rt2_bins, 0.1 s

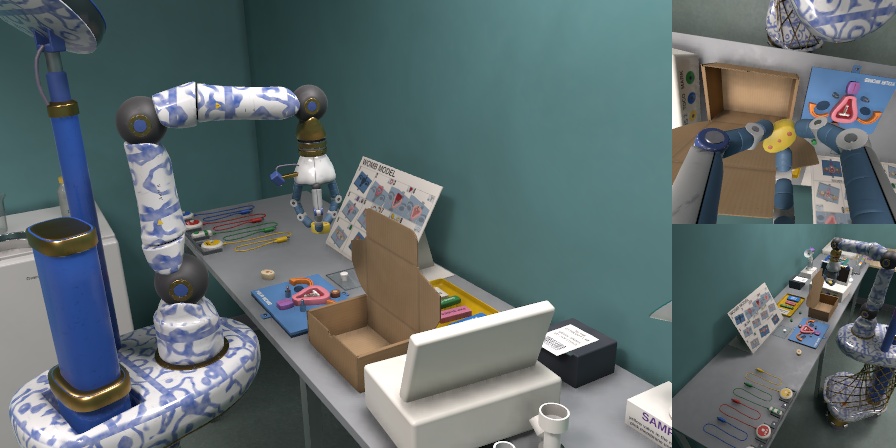R 314 -153 1192, 1 0 -100, 62 79 0, 26, tips 0 -21 146, 18 10 146, -18 10 146. Base. Camera -539 -1154 1657, 63 70 -34, 73 -68 -5

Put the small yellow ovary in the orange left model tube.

0 128 128 128 128 128 128 236 128 128 128 128 128 128 128 128 128 129 132 128
